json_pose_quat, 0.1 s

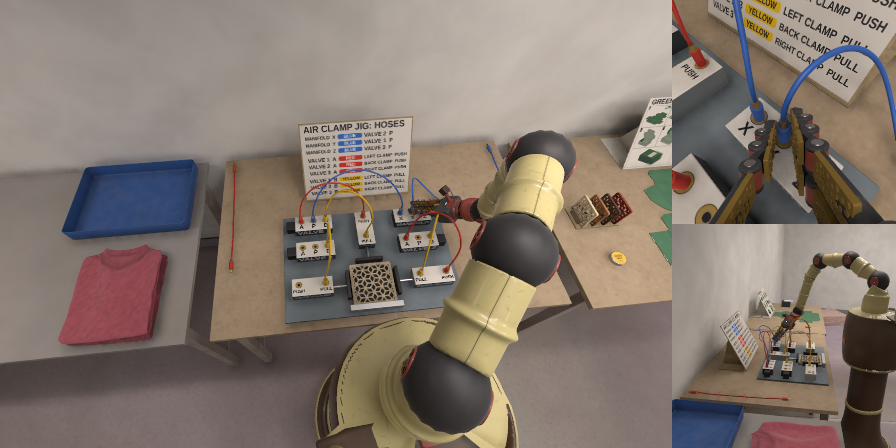R 602 -309 85, 61 43 -67, 57 -82 0, 15. Base. Camera 38 168 1109, 49 -15 -86, -29 -96 0
{"arm": {"position": [0.602, -0.309, 0.085], "rotation": [0.124, -0.872, -0.272, -0.388], "gripper": 0.015}, "base": [0.000, 0.000, 0.000]}

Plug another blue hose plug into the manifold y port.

{"arm": {"position": [0.602, -0.306, 0.073], "rotation": [0.121, -0.877, -0.272, -0.378], "gripper": 0.000}}
